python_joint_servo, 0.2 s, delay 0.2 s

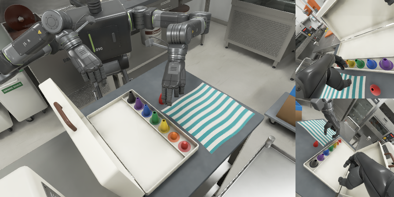R joints 108 39 -65 111 82 -91 46, 469 -96 1080, 0 0 -100, 90 43 0, 21, tips 15 22 124, 15 72 125, 6 43 74, -10 40 66, -21 39 59. L joints 102 40 -76 91 83 -69 15, 586 128 1003, 3 0 -100, -80 61 -3, 37, tips 15 -20 125, 24 -73 125, 6 -73 126, -10 -40 61, -21 -40 56. Torso joints 208. Base. Camera 1027 -93 1508, -67 21 -72, 37 92 -8
right.servo_j([1.881, 0.679, -1.136, 1.934, 1.425, -1.594, 0.805])
right.gripper.move(0.021)
right.move_thumb(0.015, 0.022, 0.124)
right.move_index(0.015, 0.072, 0.125)
right.move_middle(0.006, 0.043, 0.074)
right.move_ring(-0.010, 0.040, 0.066)
right.move_little(-0.021, 0.039, 0.059)
left.servo_j([1.780, 0.697, -1.331, 1.583, 1.456, -1.211, 0.254])
left.gripper.move(0.037)
left.move_thumb(0.015, -0.020, 0.125)
left.move_index(0.024, -0.073, 0.125)
left.move_middle(0.006, -0.073, 0.126)
left.move_ring(-0.010, -0.040, 0.061)
left.move_little(-0.021, -0.040, 0.056)
torso.move(0.208)
base.move(0.000, 0.000, 0.000)

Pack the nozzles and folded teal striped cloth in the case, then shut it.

right.servo_j([1.882, 0.677, -1.136, 1.932, 1.425, -1.595, 0.804])
right.move_thumb(0.014, 0.022, 0.124)
right.move_index(0.015, 0.073, 0.126)
right.move_ring(-0.010, 0.040, 0.065)
right.move_little(-0.021, 0.039, 0.060)
left.servo_j([1.757, 0.980, -1.269, 1.890, 1.526, -1.263, 0.284])
left.gripper.move(0.038)
left.move_index(0.023, -0.073, 0.125)
left.move_ring(-0.010, -0.040, 0.064)
left.move_little(-0.021, -0.040, 0.058)
